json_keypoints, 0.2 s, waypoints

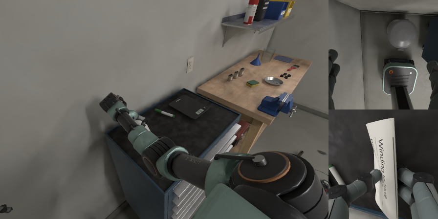R 616 -399 1012, -13 -48 -87, 23 84 -50, 0, tips 0 -10 143, 12 3 144, -12 3 144. L 657 238 988, 0 0 -100, 0 -100 0, 126, tips 0 75 145, 12 -74 147, -12 -74 147. Camera 117 -62 1601, 55 -56 -62, -71 -70 0
{"right": {"points": [631.5, -341.1, 1116.0, 613.9, -406.9, 1016.7, 618.5, -390.2, 1006.8], "thumb": [0.0, -10.4, 142.8], "index": [11.5, 3.1, 144.4], "middle": [-11.5, 3.2, 144.4]}, "left": {"points": [657.2, 237.5, 1107.8, 657.0, 164.6, 987.7, 657.0, 310.7, 988.0], "thumb": [0.0, 75.2, 145.4], "index": [11.5, -74.1, 146.5], "middle": [-11.5, -74.1, 146.5]}}

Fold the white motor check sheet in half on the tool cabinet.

{"right": {"points": [635.9, -329.4, 1103.7, 617.4, -397.6, 1006.2, 622.0, -381.1, 995.9], "thumb": [0.0, -8.1, 141.9], "index": [11.5, 1.7, 143.8], "middle": [-11.5, 1.4, 143.6]}, "left": {"points": [657.1, 237.5, 1107.7, 657.0, 164.6, 987.6, 657.0, 310.7, 987.8]}}
